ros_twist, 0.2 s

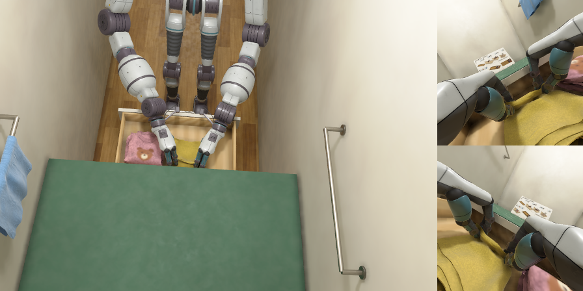R 734 -36 733, 45 25 -86, 84 22 50, 0, tips 22 46 154, 31 63 155, 6 62 153. L 732 78 730, 45 -24 -86, -84 20 -50, 0, tips 20 -55 152, 30 -74 155, 5 -73 154. Base. Camera 1493 6 2385, -46 8 -88, -3 99 11

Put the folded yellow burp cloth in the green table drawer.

right_twist: {linear: {x: -0.013, y: 0.000, z: -0.005}, angular: {x: 0.00, y: 0.00, z: 0.00}}
right_gripper: {position: 0.000}
right_thumb: {thumb_x: -0.006, thumb_y: -0.027, thumb_z: 0.012}
right_index: {index_x: 0.002, index_y: 0.032, index_z: 0.014}
right_middle: {middle_x: -0.002, middle_y: 0.017, middle_z: 0.007}
left_twist: {linear: {x: -0.008, y: -0.002, z: -0.004}, angular: {x: 0.00, y: 0.00, z: 0.00}}
left_gripper: {position: 0.000}
left_thumb: {thumb_x: -0.002, thumb_y: 0.029, thumb_z: 0.013}
left_index: {index_x: 0.000, index_y: -0.017, index_z: 0.005}
left_middle: {middle_x: 0.002, middle_y: -0.012, middle_z: 0.006}
cmd_vel: {linear: {x: 0.000, y: 0.000}, angular: {z: 0.00}}
